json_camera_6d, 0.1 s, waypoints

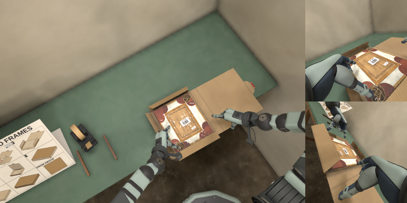R 309 89 1280, -23 30 93, -84 -54 -3, 61, tips 12 -11 103, 13 89 104, 6 36 62, -8 34 55. L 85 153 1275, 56 1 83, 34 91 -24, 59, tips 12 11 103, 13 -85 105, 5 -37 62, -8 -34 55. Base. Camera 2099, -6 -35 -93
{"right": {"position": [0.309, 0.089, 1.280], "rotation": [-0.492, 0.786, -0.375, -0.840, -0.541, -0.034], "gripper": 0.061, "thumb": [0.012, -0.011, 0.103], "index": [0.013, 0.089, 0.104], "middle": [0.006, 0.036, 0.062], "ring": [-0.008, 0.034, 0.055]}, "left": {"position": [0.085, 0.153, 1.275], "rotation": [0.758, -0.418, -0.501, 0.342, 0.908, -0.240], "gripper": 0.059, "thumb": [0.012, 0.011, 0.103], "index": [0.013, -0.085, 0.105], "middle": [0.005, -0.037, 0.062], "ring": [-0.008, -0.034, 0.055]}, "base": [0.000, 0.000, 0.000]}

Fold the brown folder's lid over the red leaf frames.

{"right": {"position": [0.376, 0.108, 1.287], "rotation": [-0.554, 0.769, -0.319, -0.781, -0.613, -0.121], "gripper": 0.061, "thumb": [0.013, -0.010, 0.103], "index": [0.012, 0.088, 0.104], "middle": [0.006, 0.036, 0.062], "ring": [-0.008, 0.034, 0.055]}, "left": {"position": [0.100, 0.138, 1.284], "rotation": [0.647, -0.508, -0.568, 0.423, 0.859, -0.287], "gripper": 0.059, "thumb": [0.013, 0.010, 0.103], "index": [0.013, -0.089, 0.103], "middle": [0.005, -0.037, 0.062], "ring": [-0.008, -0.034, 0.054]}, "base": [0.000, 0.000, 0.001]}
